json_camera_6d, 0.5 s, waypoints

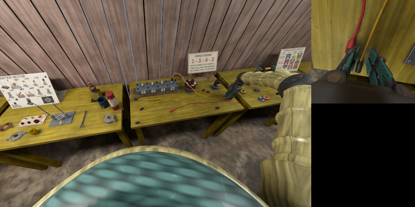R 706 -62 1012, 0 64 77, -11 -76 64, 29. Base. Camera 1548, 0 -64 -77
{"arm": {"position": [0.706, -0.062, 1.012], "rotation": [-0.994, 0.080, -0.069, -0.105, -0.763, 0.638], "gripper": 0.029}, "base": [0.000, 0.000, 0.000]}

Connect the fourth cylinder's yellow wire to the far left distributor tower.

{"arm": {"position": [0.720, -0.061, 1.014], "rotation": [-0.994, 0.080, -0.070, -0.106, -0.764, 0.636], "gripper": 0.000}, "base": [0.000, 0.000, 0.000]}
